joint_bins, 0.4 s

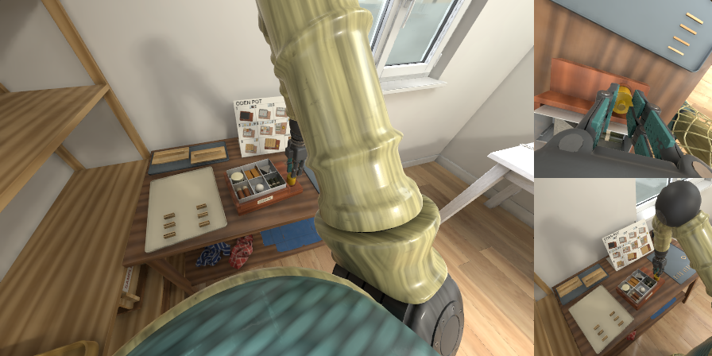R joints 142 -2 -33 125 45 -30 31, 539 -459 107, 0 0 -100, -99 15 0, 25. Torso joints 582. Head -33 46. Camera 119 -45 652, 59 -38 -72, -54 -84 0

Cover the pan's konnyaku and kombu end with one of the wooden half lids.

140 116 118 127 118 108 136 56 128 128 128
